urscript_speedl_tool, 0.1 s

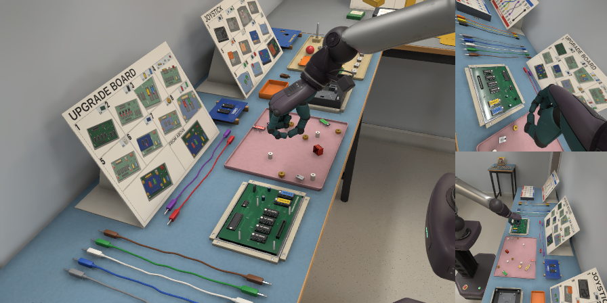R 120 555 842, 0 100 0, -98 0 -20, 0, tips 18 38 106, 19 54 107, 7 44 70, -10 41 62, -21 40 56. Base. Camera 693, -2 57 82, 100 3 0

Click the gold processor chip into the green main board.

speedl(in_tool([-0.220, -0.070, 0.049, -0.06, -0.02, -0.36]), a=5)
rq_move(226)
set_thumb([0.000, 0.000, 0.000])
set_index([0.008, 0.012, 0.001])
set_middle([0.000, -0.002, 0.013])
set_ring([0.000, 0.000, 0.000])
set_little([-0.006, -0.001, 0.009])
set_base([0.000, 0.000, 0.00])
